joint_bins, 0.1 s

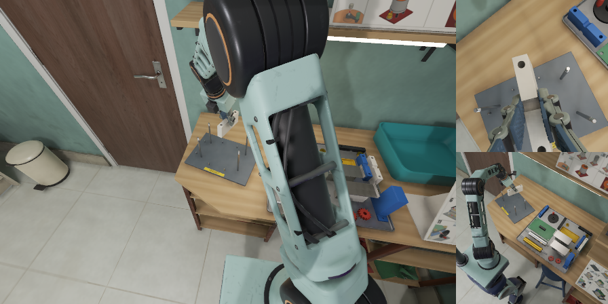R joints -43 33 -15 94 -15 42 66, 576 228 235, 35 -16 -92, -43 -90 -1, 20. Torso joints 406. Base. Camera -4 146 737, 63 9 -77, 14 -99 0

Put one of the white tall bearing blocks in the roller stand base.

124 134 130 122 126 128 128 17 128 128 128 128
